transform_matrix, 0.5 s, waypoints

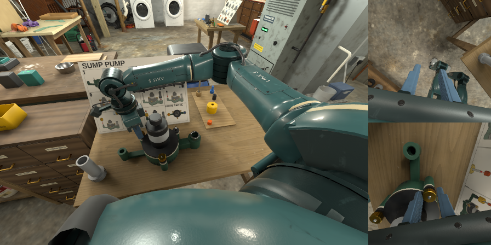R 460 -60 92, 0 -6 -100, 100 -3 0, 29. L 339 391 265, 0 0 -100, 29 -96 0, 36. Base. Head -31 47. Camera 97 -42 486, 59 -35 -73, -51 -86 0
right matrix: 0.027 1.000 -0.003 0.460 0.998 -0.027 -0.061 -0.060 -0.061 -0.002 -0.998 0.092; gripper: 0.029
left matrix: 0.958 0.287 -0.004 0.339 0.287 -0.958 0.000 0.391 -0.004 -0.001 -1.000 0.265; gripper: 0.036
base: 0.000 0.000 0.000
head: -0.540 0.817

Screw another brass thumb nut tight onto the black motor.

right matrix: 0.029 1.000 0.004 0.457 0.998 -0.029 -0.056 -0.082 -0.056 0.005 -0.998 0.092; gripper: 0.028
left matrix: 0.958 0.287 -0.005 0.339 0.287 -0.958 -0.001 0.391 -0.005 -0.001 -1.000 0.265
